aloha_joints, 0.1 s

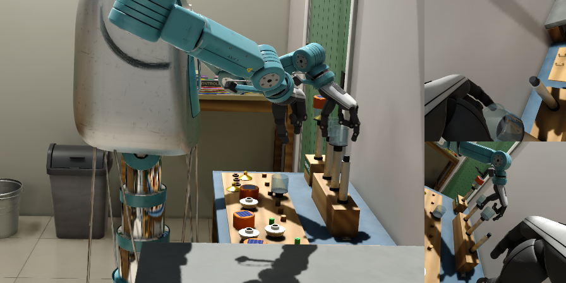R joints 38 99 -58 130 120 -21 -49, 346 -288 1063, 16 21 -97, 59 77 26, 21, tips 15 22 124, 15 72 126, 6 43 74. L joints 46 9 -48 90 25 -77 22, 521 2 990, 0 -1 -100, -87 49 -1, 43, tips 14 -7 124, 15 -86 125, 6 -44 68. Torso joints 411. Base. Camera 134 -1652 1404, 3 97 -26, 100 -2 3
[0.800, 0.163, -0.837, 1.578, 0.439, -1.340, 0.383, 0.45, 0.014, -0.007, 0.124, 0.015, -0.086, 0.125, 0.006, -0.044, 0.068, 0.658, 1.720, -1.021, 2.264, 2.096, -0.369, -0.852, 0.22, 0.015, 0.022, 0.124, 0.015, 0.072, 0.126, 0.006, 0.043, 0.074, 0.411, 0.000, 0.000, 0.000]

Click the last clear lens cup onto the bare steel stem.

[0.809, 0.162, -0.832, 1.588, 0.445, -1.357, 0.385, 0.45, 0.015, -0.007, 0.124, 0.015, -0.087, 0.125, 0.006, -0.044, 0.074, 0.658, 1.720, -1.021, 2.263, 2.096, -0.368, -0.852, 0.21, 0.016, 0.021, 0.124, 0.016, 0.072, 0.126, 0.006, 0.043, 0.075, 0.411, 0.000, 0.000, 0.000]
